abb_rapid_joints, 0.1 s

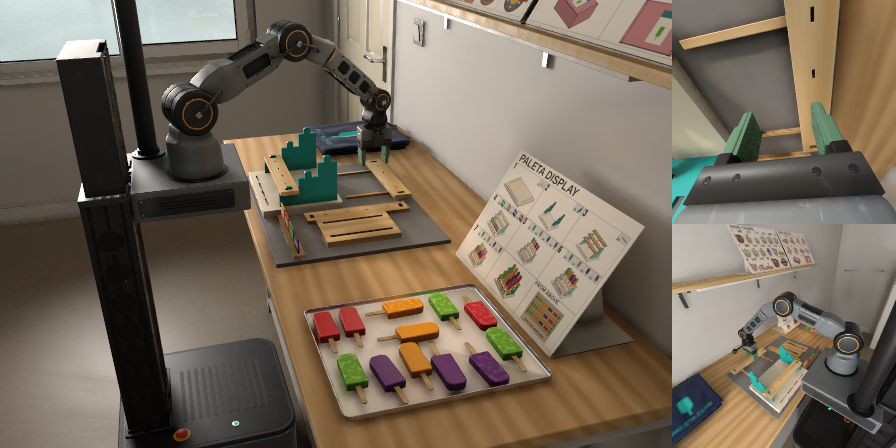R joints -16 58 73 1 49 106, 596 157 93, -1 1 -100, 100 -1 -1, 62. Torso joints 579. Base. Camera 12 -1536 775, 23 86 -45, 96 -27 -1
MoveAbsJ [-16.1,58.2,73.4,0.9,48.8,105.9], vmax, fine, tool0;
g_MoveTo 62.2;
Set_torso [579.1];
Set_base [0.0,0.0,0.0];

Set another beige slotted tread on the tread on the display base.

MoveAbsJ [-15.2,65.7,61.3,0.7,53.1,105.1], vmax, fine, tool0;
